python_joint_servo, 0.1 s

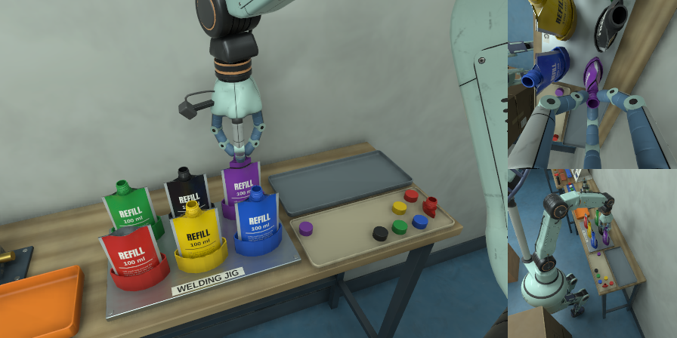R joints 2 11 95 1 63 33, 462 -18 170, 0 0 -100, 81 -58 -1, 14, tips 0 -15 146, 14 8 145, -13 8 146. Torso joints 166. Camera 33 278 523, 63 -48 -61, -63 -78 -4
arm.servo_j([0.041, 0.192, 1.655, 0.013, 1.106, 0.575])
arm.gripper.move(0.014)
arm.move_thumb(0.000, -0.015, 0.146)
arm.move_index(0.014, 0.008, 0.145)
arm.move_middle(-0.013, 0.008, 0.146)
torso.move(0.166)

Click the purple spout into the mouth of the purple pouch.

arm.servo_j([0.041, 0.204, 1.676, 0.014, 1.071, 0.575])
arm.gripper.move(0.000)
arm.move_thumb(0.000, 0.006, 0.134)
arm.move_index(-0.011, -0.007, 0.127)
arm.move_middle(0.014, -0.007, 0.127)
